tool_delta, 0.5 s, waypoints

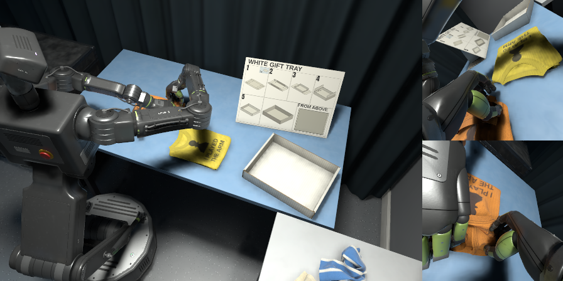R -152 1060 1096, 9 99 -6, -85 11 51, 36, tips 15 22 124, 21 72 125, 4 74 126, -13 73 121, -27 74 109. L -171 1060 962, 20 98 2, -98 20 -6, 37, tips 16 -21 124, 21 -72 125, 4 -73 125, -12 -73 122, -28 -75 109. Base. Camera 1892, 1 78 63, 100 -1 0

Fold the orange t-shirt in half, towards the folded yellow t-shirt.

R500500500t500499500i500501500m500498499r500500500l500500500 L500502499500500500499t500500500i500499499r500500500l500500500 B500500500
